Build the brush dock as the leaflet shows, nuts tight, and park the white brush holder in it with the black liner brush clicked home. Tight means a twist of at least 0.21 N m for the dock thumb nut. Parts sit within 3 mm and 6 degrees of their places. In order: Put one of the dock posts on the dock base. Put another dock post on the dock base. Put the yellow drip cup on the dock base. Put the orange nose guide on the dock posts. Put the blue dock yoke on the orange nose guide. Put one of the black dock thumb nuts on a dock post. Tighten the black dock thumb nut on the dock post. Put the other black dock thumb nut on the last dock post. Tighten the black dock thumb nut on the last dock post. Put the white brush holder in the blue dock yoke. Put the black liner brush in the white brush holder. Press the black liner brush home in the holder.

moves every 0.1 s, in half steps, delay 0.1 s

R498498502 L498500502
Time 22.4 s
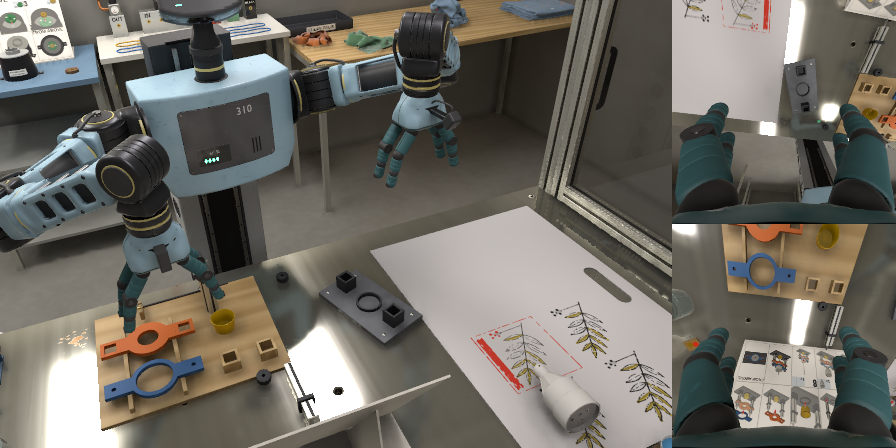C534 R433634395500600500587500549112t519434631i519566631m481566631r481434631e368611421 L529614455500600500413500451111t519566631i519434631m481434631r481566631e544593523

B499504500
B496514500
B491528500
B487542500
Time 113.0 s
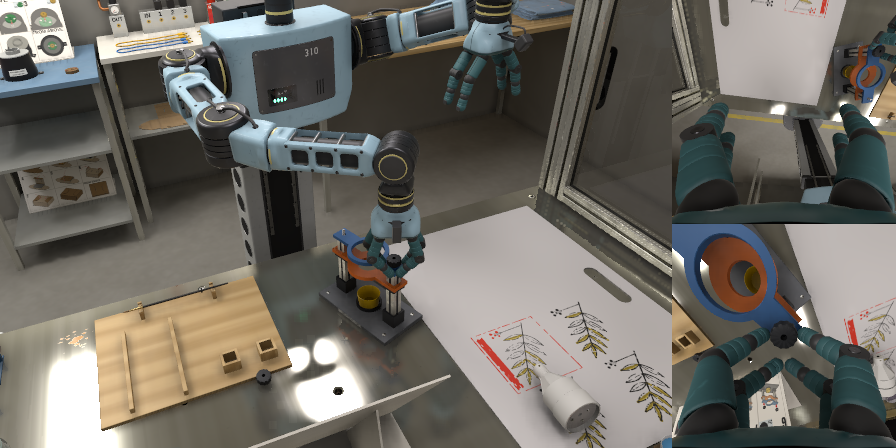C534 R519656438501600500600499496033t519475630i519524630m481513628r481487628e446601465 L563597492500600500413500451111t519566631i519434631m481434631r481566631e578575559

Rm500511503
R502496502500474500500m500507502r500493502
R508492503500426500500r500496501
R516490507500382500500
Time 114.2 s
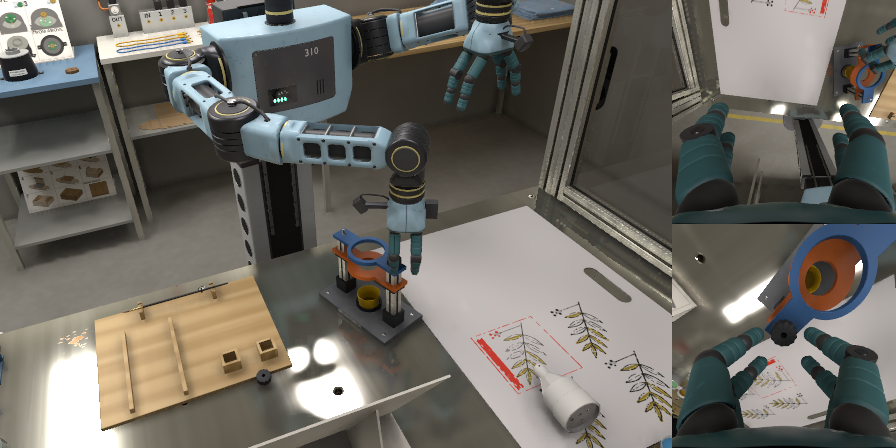C534 R524654442501600501499499600041t519472631i519528630m481528631r481472631e450599467 L563597492500600500413500451111t519566631i519434631m481434631r481566631e578575559

R482498523498340500500
R479500519498340498500
R475500516500340498500
R473500510500340498500
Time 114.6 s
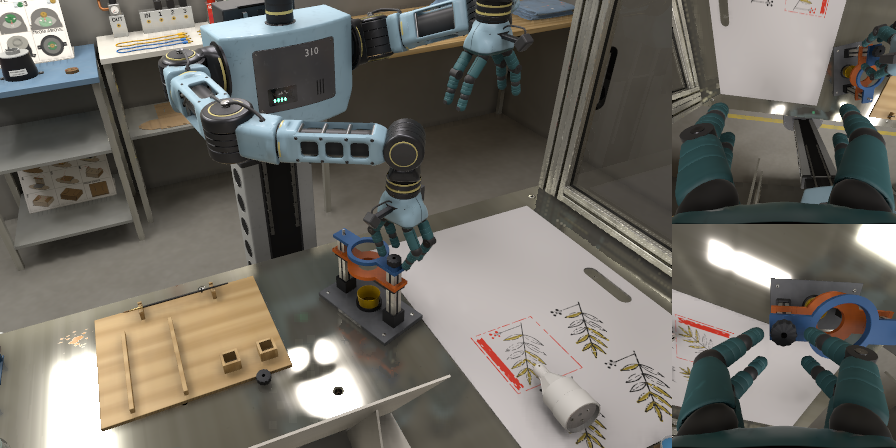C534 R522654446501600500422500563041t519472631i519528630m481528631r481472631e447599465 L563597492500600500413500451111t519566631i519434631m481434631r481566631e578575559

R472498504500340500500
R472498498500338500500
R473498492500338500500
R477498488500340498500
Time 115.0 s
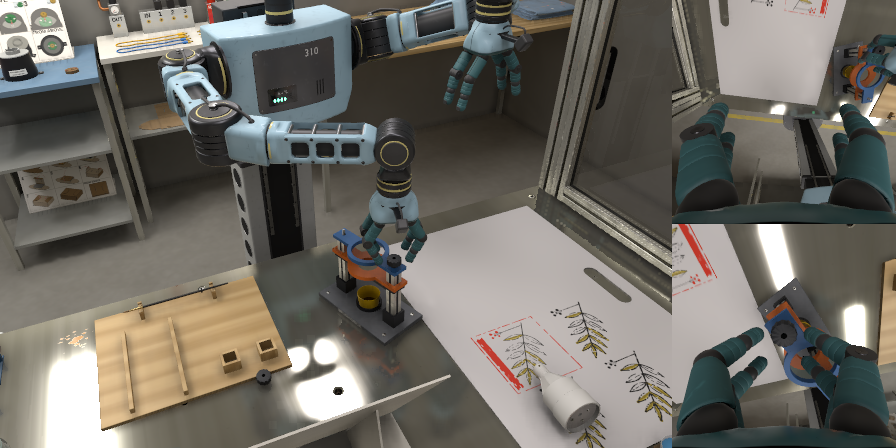C534 R518654447501600501402501479041t519472631i519528630m481528631r481472631e443599463 L563597492500600500413500451111t519566631i519434631m481434631r481566631e578575559

R479498483500340498500
R483500481498340498500
R489500479498340498500
R494500476498340498500
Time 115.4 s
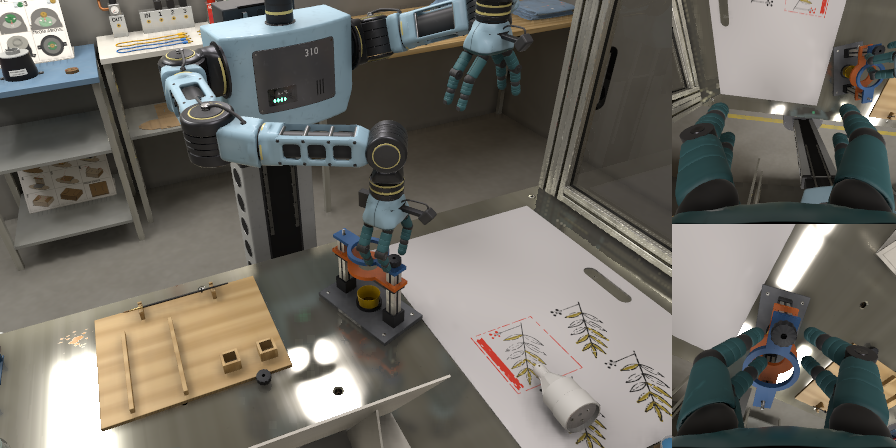C534 R515654444501600500465501407041t519472631i519528630m481528631r481472631e440599461 L563597492500600500413500451111t519566631i519434631m481434631r481566631e578575559

R500498476500340500500
R505500478498340500500
R509504481498340500500
R509506485498366498500
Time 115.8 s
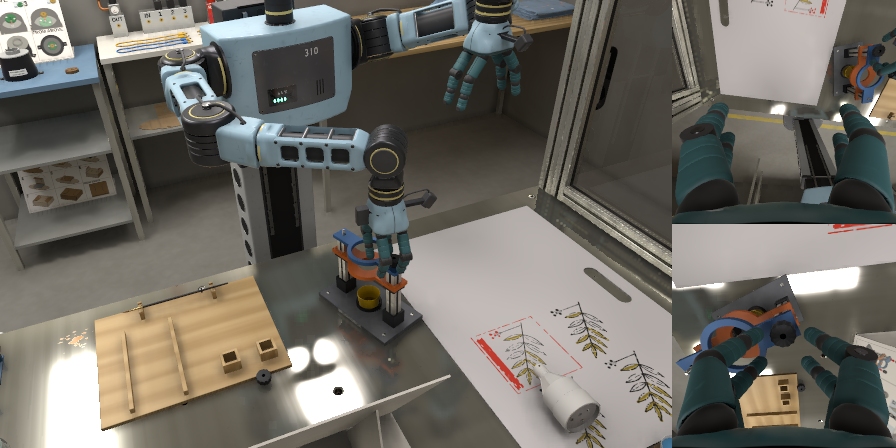C534 R515654440501600501540500408041t519472631i519528630m481528631r481472631e441598462 L563597492500600500413500451111t519566631i519434631m481434631r481566631e578575559

R507504491500412498500
hold
hold
hold
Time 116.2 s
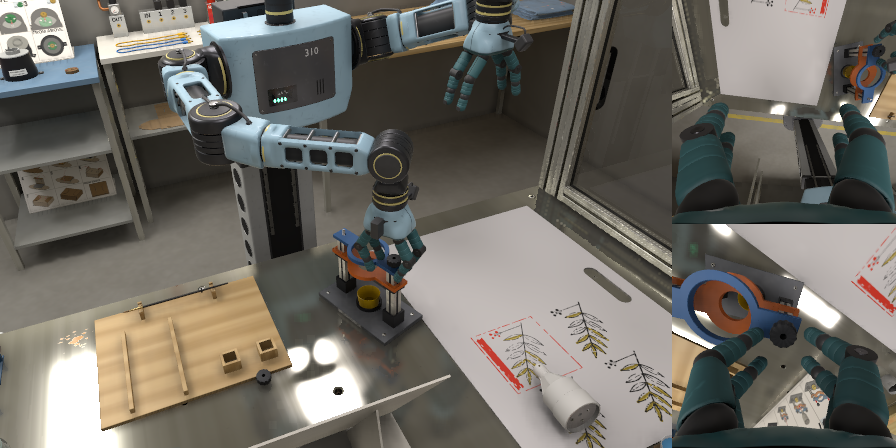C534 R517655438501600501584499446041t519472631i519528630m481528631r481472631e443598463 L563597492500600500413500451111t519566631i519434631m481434631r481566631e578575559

hold
R496498502t500505500i500495500m500494500r500506500
Rt500511500i500489500m500488500r500511500
Rt500511500r500511500
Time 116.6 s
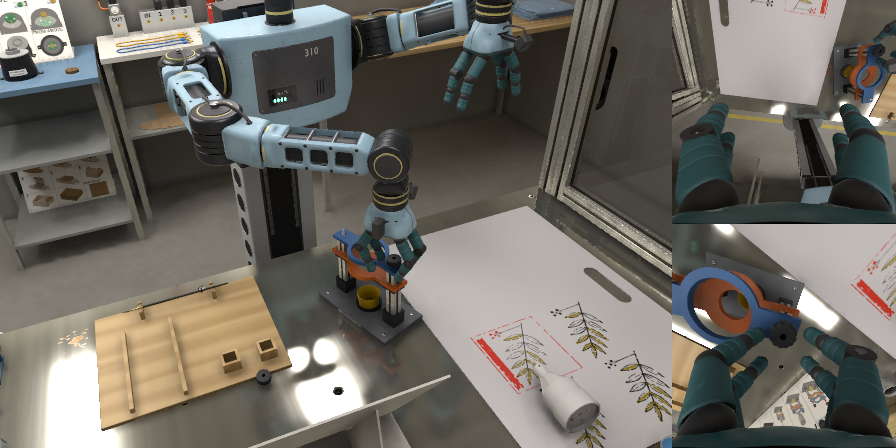C534 R517655438501600501585499447036t519474631i519527631m481526631r481475631e443598463 L563597492500600500413500451111t519566631i519434631m481434631r481566631e578575559

Rt500503500i500495500m500494499r500506499
Rt500513495i500479492m500479491r500521491
Rt500524487i500463479m500465478r500535478
R496500502500508500500t500530483i500457471m500461472r500539472
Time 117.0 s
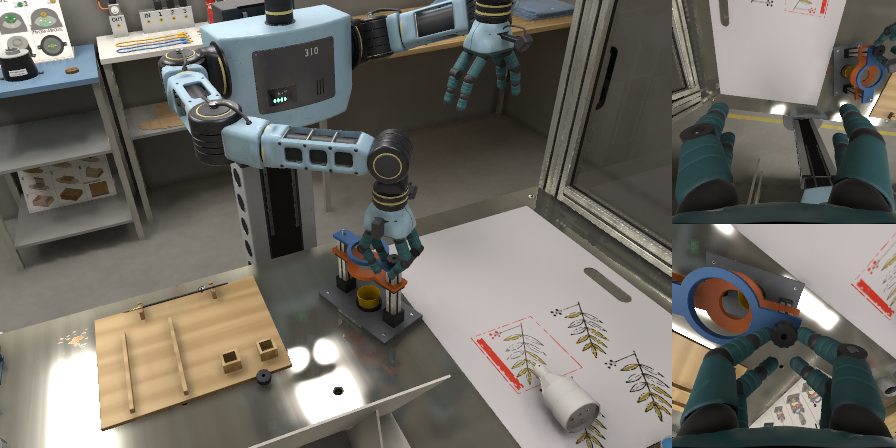C534 R517655438501600501585499447022t519481630i519519630m481509628r481491628e443598463 L563597492500600500413500451111t519566631i519434631m481434631r481566631e578575559

R493498509500548500500t500528485i500459473m500473480r500527480
R487498513500596500500t500528485i500458472m500472480r500528480
R483498519500634500500
R483498521502652500500m500473480
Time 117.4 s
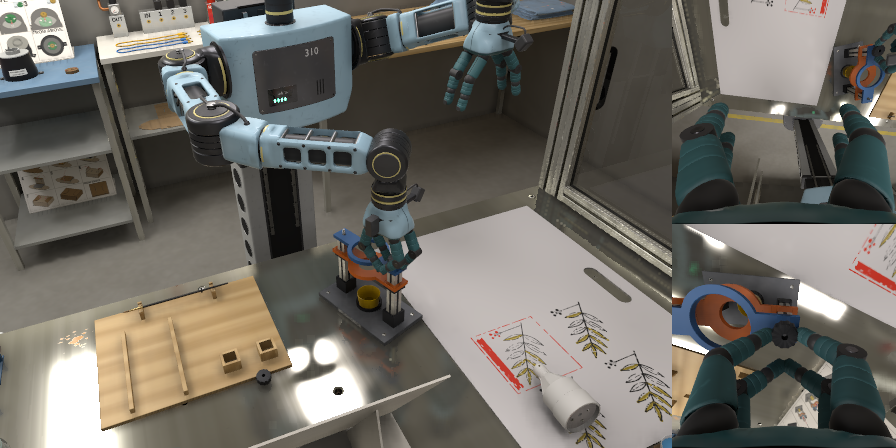C534 R516655439501600500566499425020t519483629i519519630m481505626r481495625e442599463 L563597492500600500413500451111t519566631i519434631m481434631r481566631e578575559

R488498525502658500500t500527486i500458473m500473480r500527481
R494498526502660500500t500527487i500459474m500474481r500526481
R500498528502662500500t500526487i500460475m500474482r500525482
R506498526502662500500m500475483r500525483
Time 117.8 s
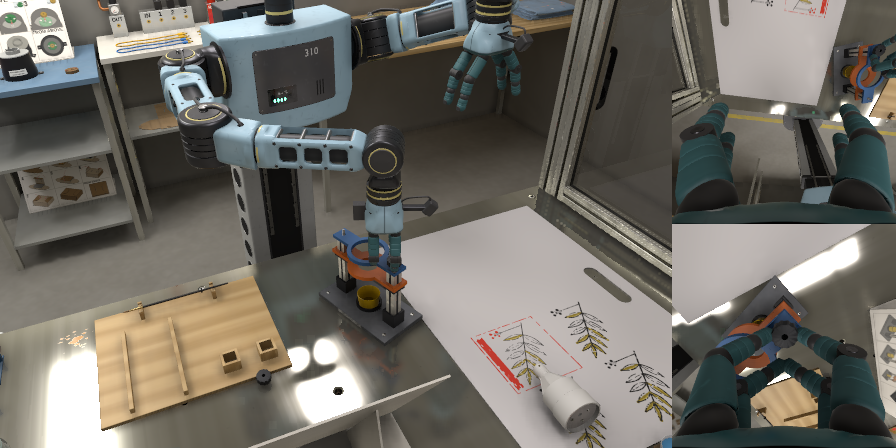C534 R515655443501600500485500401020t519483629i519519630m481505626r481495626e439599461 L563597492500600500413500451111t519566631i519434631m481434631r481566631e578575559

R512500523502662500500t500525488i500461476m500476483r500524483
R515500519502660500500r500524484
R519500515502660500500t500524489i500462477m500476484r500523484
R521498511502660500500
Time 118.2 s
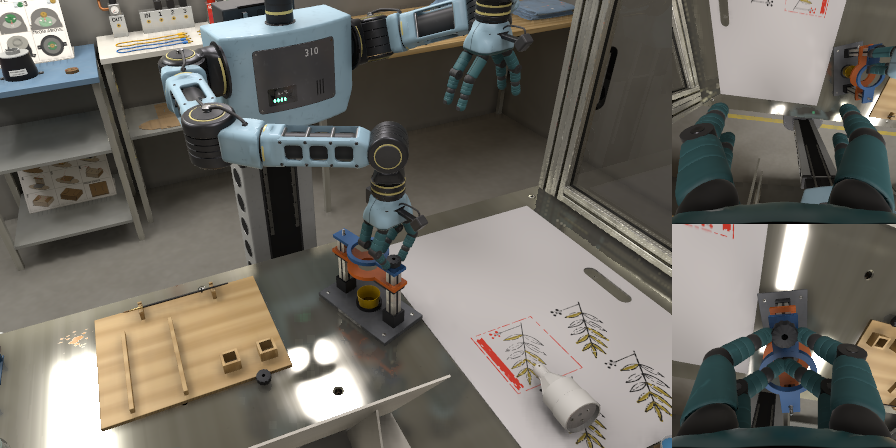C534 R517655446501600500414501449020t519483629i519519630m481505626r481495626e440599462 L563597492500600500413500451111t519566631i519434631m481434631r481566631e578575559

R522498507500660500500
R522498501500662500500i500462478m500477485r500523485
R520500495500660500500i500463478
R517500489500660500500r500522485
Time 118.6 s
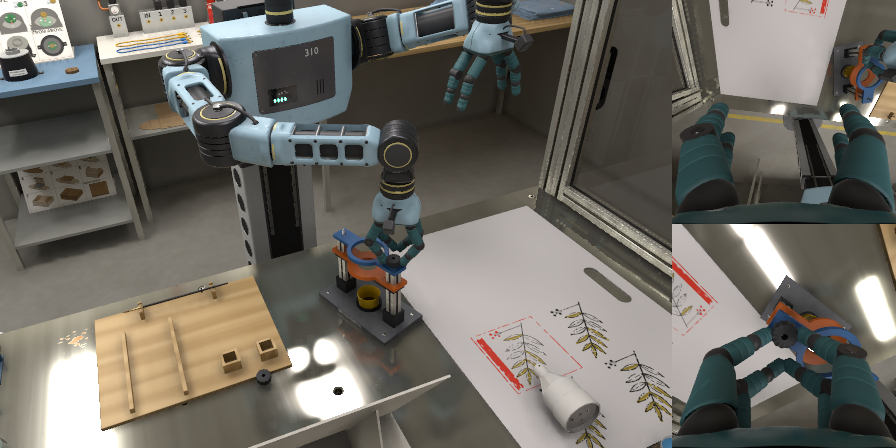C534 R521655447501600500406501534020t519483630i519519630m481505626r481495626e445600464 L563597492500600500413500451111t519566631i519434631m481434631r481566631e578575559

R513500483500660500500t500523489m500478485
R511500481500662500500
R505500478500662500500
R501500478500660500500
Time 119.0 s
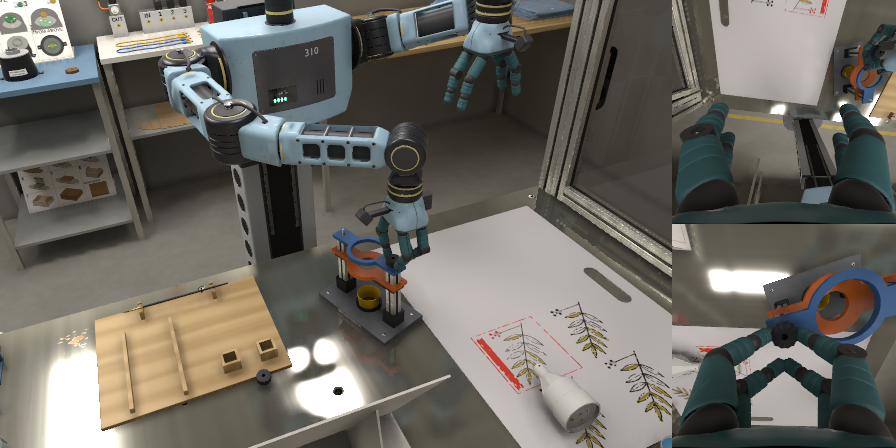C534 R524655444500600500467500595020t519483630i519519630m481505626r481495626e449600466 L563597492500600500413500451111t519566631i519434631m481434631r481566631e578575559

R494500476500660500500
R491500479500660498500
R485500481500660498500
R481500483500660500500
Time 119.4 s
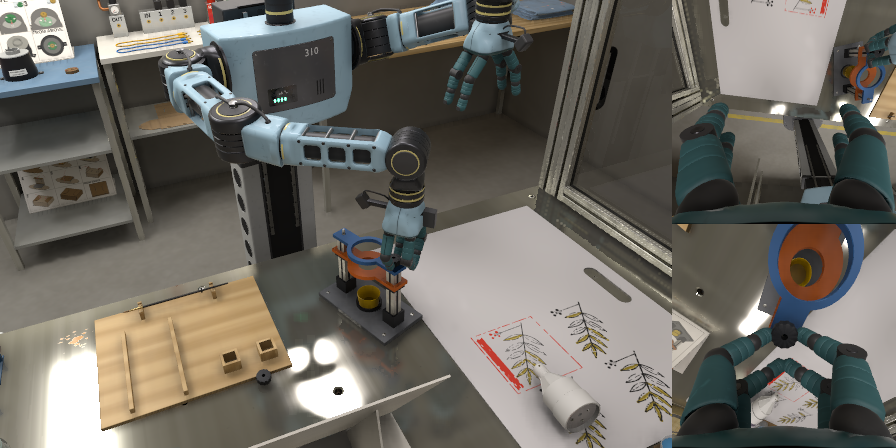C534 R523655440501600500562500579020t519483630i519519630m481505626r481495626e450600467 L563597492500600500413500451111t519566631i519434631m481434631r481566631e578575559

R475500488500660500500
R475500490500652500500
R480500495500612500500
R486500499500564500500
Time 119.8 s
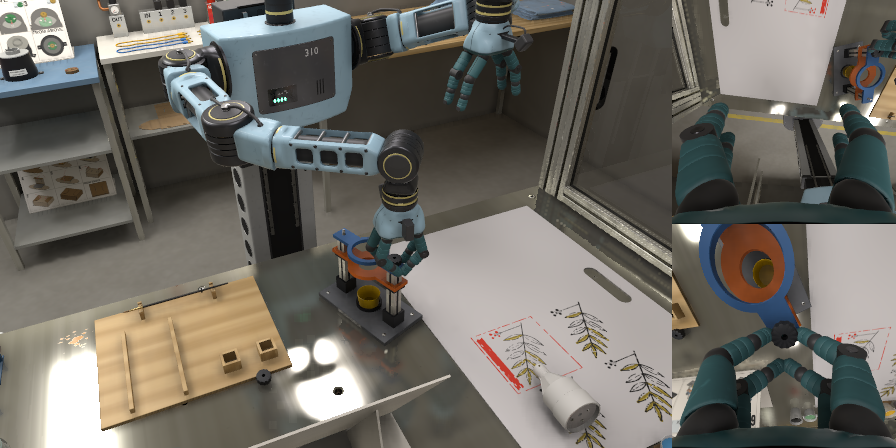C534 R520655438501600500600499508020t519483630i519519630m481505626r481495626e447600465 L563597492500600500413500451111t519566631i519434631m481434631r481566631e578575559

R492500501
hold
hold
hold
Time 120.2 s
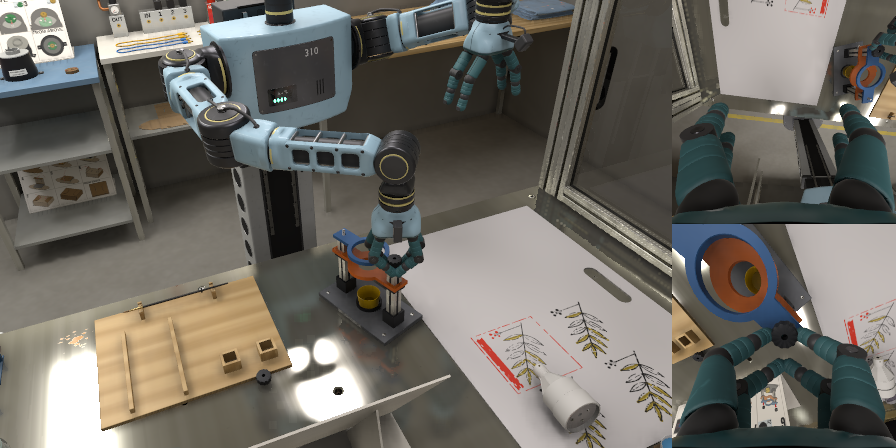C534 R519655438501600500600499497021t519482630i519519630m481505626r481495626e447601465 L563597492500600500413500451111t519566631i519434631m481434631r481566631e578575559

Rt500512496i500479492m500488494r500512494
Rt500499500i500500501m500499500r500499500
Rt500498500i500502500m500502500r500498500
Rt500496500i500504500m500504500r500496500
Rt500492501i500509500m500514502r500487502
Rt500489501i500510500m500517503r500484503
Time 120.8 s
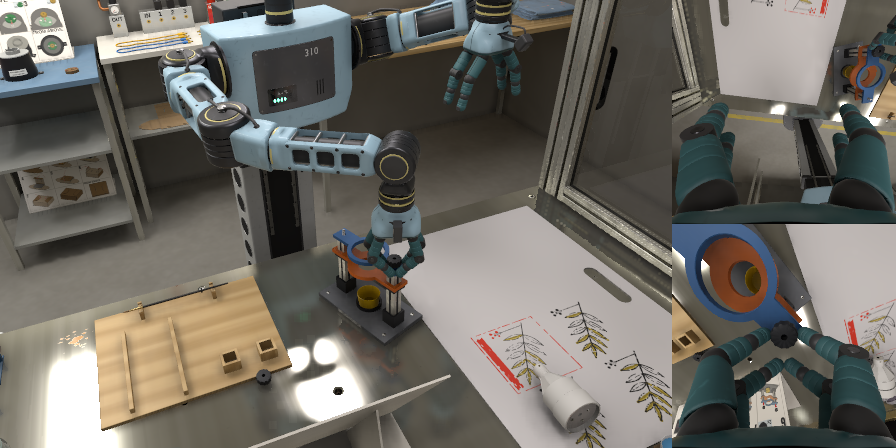C534 R519656438501600500600499497030t519477630i519523631m481510627r481490627e447601465 L563597492500600500413500451111t519566631i519434631m481434631r481566631e578575559

Rt500494501i500505500m500516503r500484503
Rt500499500i500501500m500511502r500489502
hold
Rm500504501r500496501
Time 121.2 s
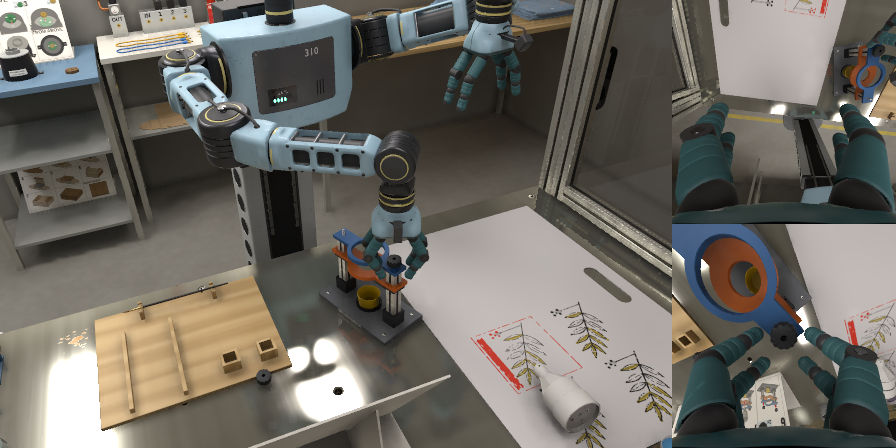C534 R519656438501600500600499497041t519472631i519529631m481525630r481475630e447601465 L563597492500600500413500451111t519566631i519434631m481434631r481566631e578575559

R502496502500476500500
R508494503500432500500
R515492507500390498500
R517492511498364498500
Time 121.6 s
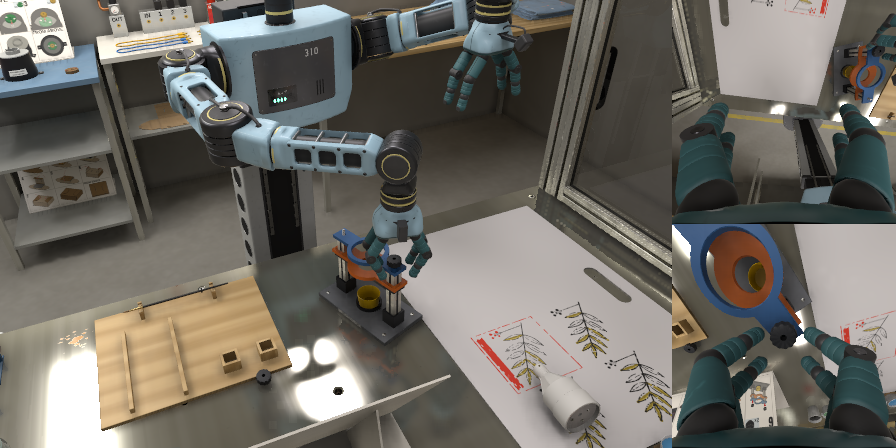C534 R520655438500600500599500516040t519472631i519528631m481528631r481473631e448600465 L563597492500600500413500451111t519566631i519434631m481434631r481566631e578575559

R517494513498354498500
R515496517498352498500
R511496519498350500500
R506498524498350500500
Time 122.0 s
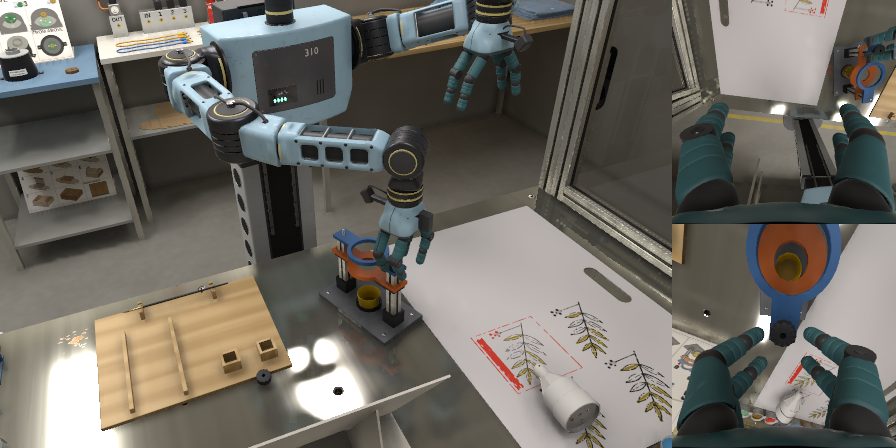C534 R523654440501600500558499582040t519472631i519528631m481528631r481472631e450599467 L563597492500600500413500451111t519566631i519434631m481434631r481566631e578575559

R502498526498350500500
R496498526498350498500
R492498525498350498500
R486500523500352500500
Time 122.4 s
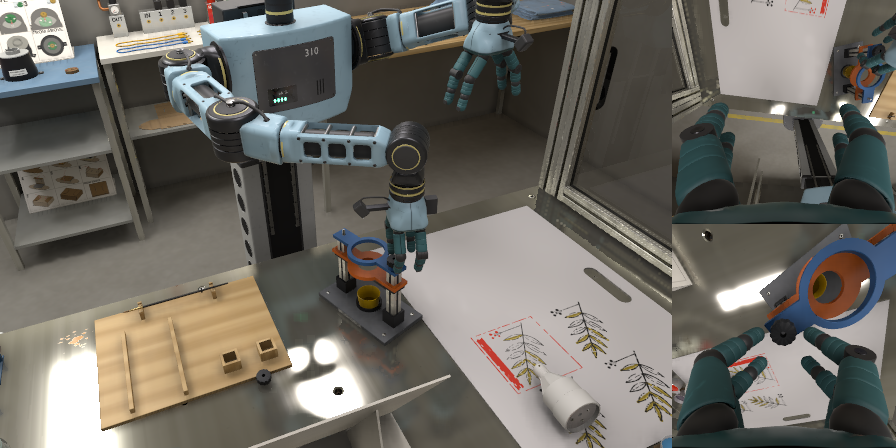C534 R524654444502600500468501595040t519472631i519528631m481528631r481472631e449599466 L564597492500600500413500451111t519566631i519434631m481434631r481566631e578575559

R481500519498352500500
R479500517498352500500
R477498512500350500500
R475498510500350500500
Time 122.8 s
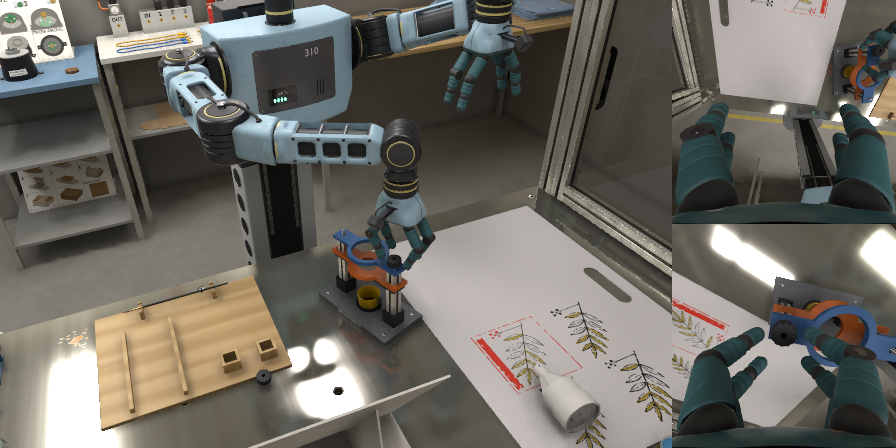C534 R522654447502600500414502551040t519472631i519528631m481528631r481472631e446599465 L563597492500600500413500451111t519566631i519434631m481434631r481566631e578575559

R474498504500350500500
R474500500500350498500
R476500494498350498500
R477500489498350498500
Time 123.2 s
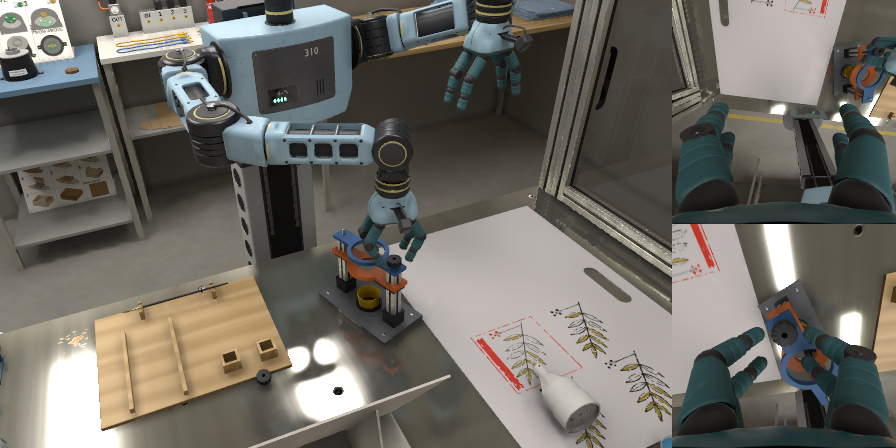C534 R518654447502600501405502470040t519472631i519528631m481528631r481472631e442599463 L563597492500600500413500451111t519566631i519434631m481434631r481566631e578575559

R479498485498350500500
R483498483498352500500
R487498479498352500500
R493500478498350500500
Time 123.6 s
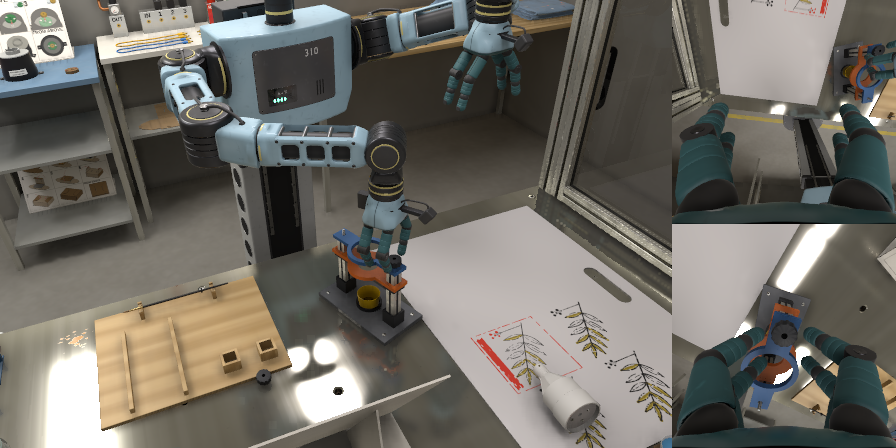C534 R515654444501600501457501410040t519472631i519528631m481528631r481472631e440599462 L563597492500600500413500451111t519566631i519434631m481434631r481566631e578575559

R497500478500350500500
R503500480500350500500
R507500480498350500500
R511504481498350498500
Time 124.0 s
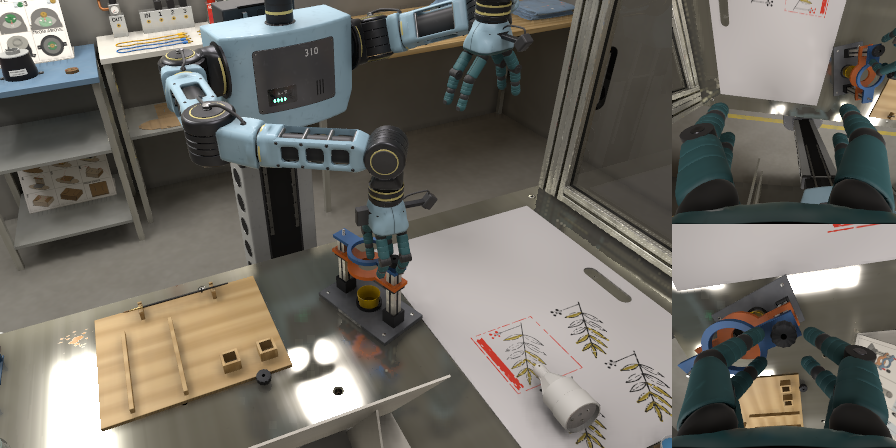C534 R515655441501600501537501407040t519472631i519528631m481528631r481472631e441598462 L563597492500600500413500451111t519566631i519434631m481434631r481566631e578575559

R511504487498374498500
R506504494500420498500
hold
R498500500500486500500
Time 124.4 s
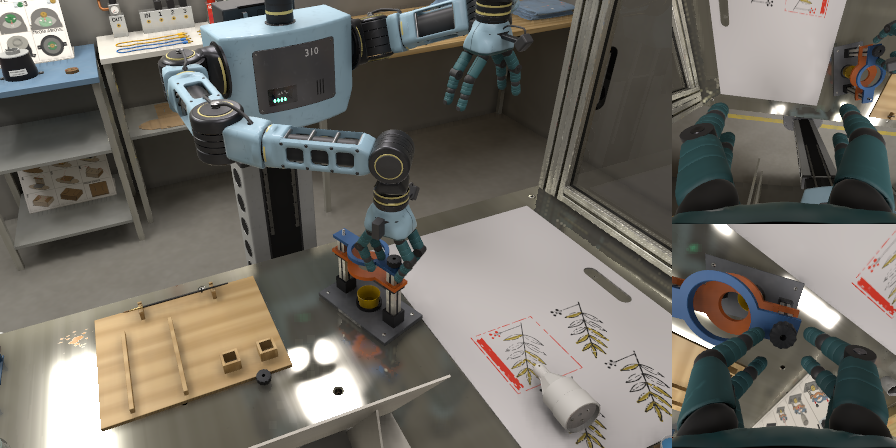C534 R517655438501600501586500449040t519472631i519528631m481528631r481472631e444599463 L563597492500600500413500451111t519566631i519434631m481434631r481566631e578575559

hold
hold
hold
Rt500504500i500495500m500495500r500505500
hold
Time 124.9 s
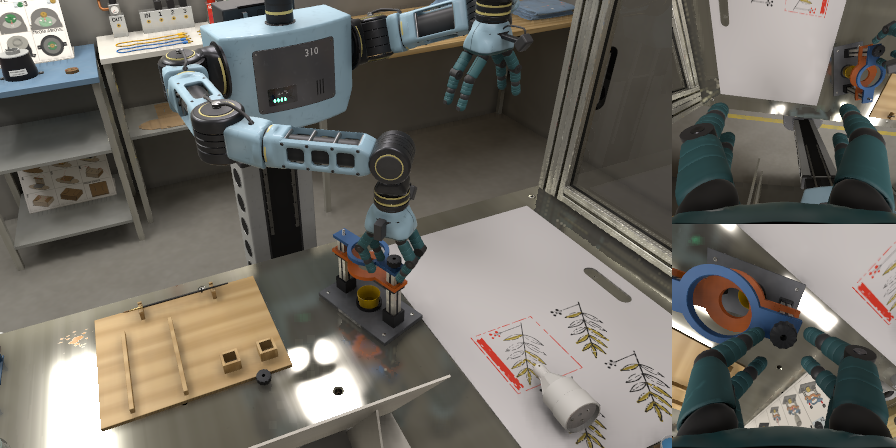C534 R517656438501600501587500451039t519472631i519528631m481528631r481472631e444599463 L563597492500600500413500451111t519566631i519434631m481434631r481566631e578575559

Rt500504500m500495500
Rt500504500i500495500m500495500r500504500
Rt500504500i500495500m500495500r500504500
Rt500504500m500495500r500504500
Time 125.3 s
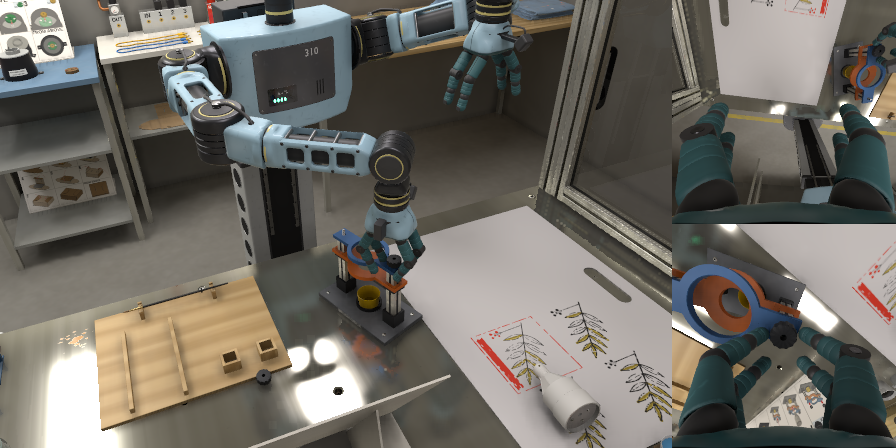C534 R517655438501600501587500451028t519478631i519522631m481522631r481478631e444599463 L563597492500600500413500451111t519566631i519434631m481434631r481566631e578575559

Rt500504500i500496500m500495500r500504500
Rt500499500i500501500m500495500r500504500
Rm500495500r500504500
Rm500495500r500504500
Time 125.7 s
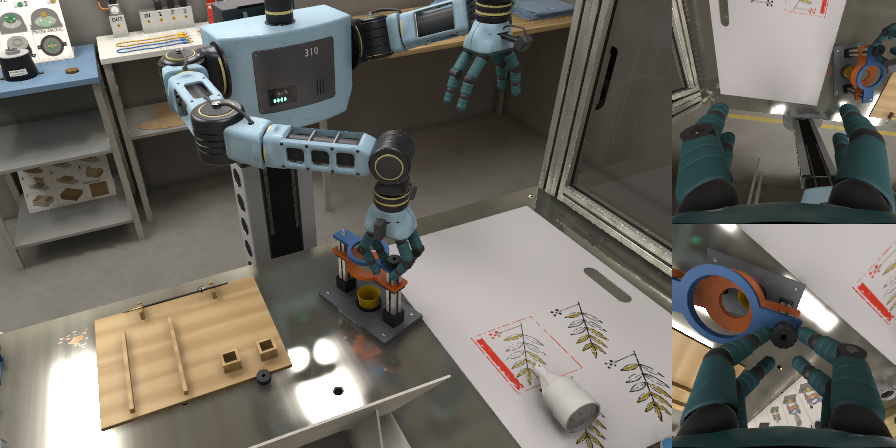C534 R517655438501600501587500451026t519479631i519521631m481515631r481483631e444599463 L563597492500600500413500451111t519566631i519434631m481434631r481566631e578575559

Rm500495500r500504500
Rm500495500r500504500
Rm500495500r500504500
Rm500495500r500498500
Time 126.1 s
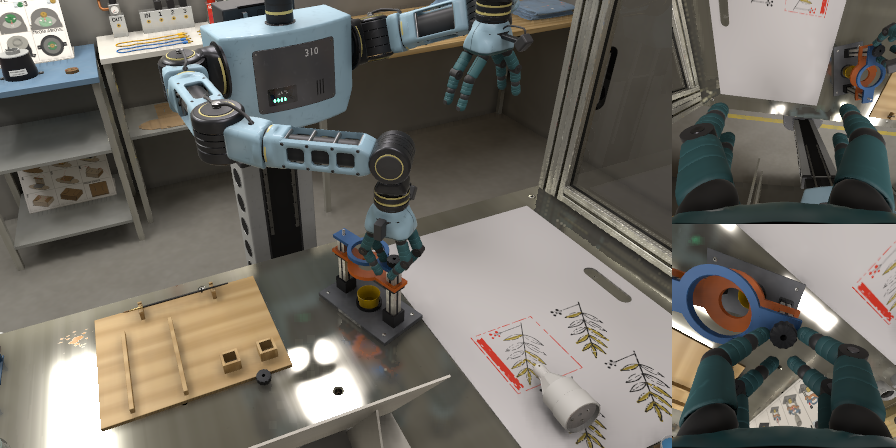C534 R517655438501600501587500451027t519478631i519521631m481510631r481487631e444599463 L563597492500600500413500451111t519566631i519434631m481434631r481566631e578575559

Rm500495500
Ri500499500m500499500r500501500
Rt500513496i500480493m500483491r500520492
Rt500504500i500495500m500498500r500504500
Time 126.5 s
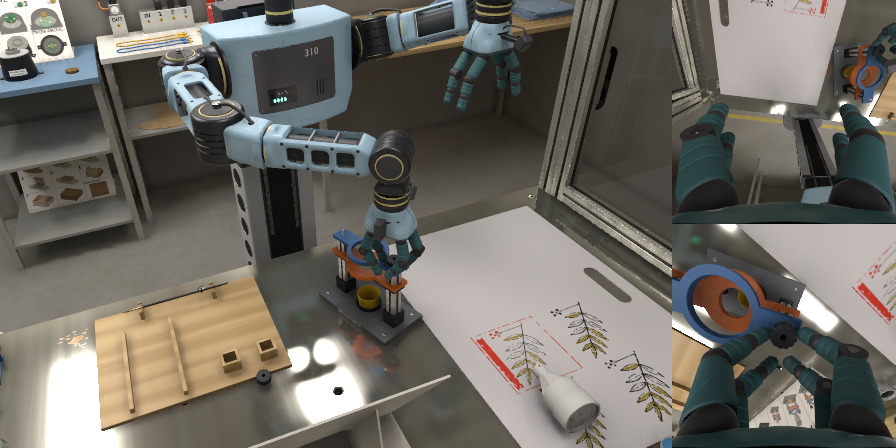C534 R517655438501600501587500451024t519480631i519519631m481504630r481490630e444599463 L563597492500600500413500451111t519566631i519434631m481434631r481566631e578575559

Rt500499500i500501500r500502501
Rr500502501
hold
Rr500505500
Rt500506499i500490497m500490495r500510496
Rt500519493i500471487m500472482r500527483
Rt500529485i500457473m500460465r500539467
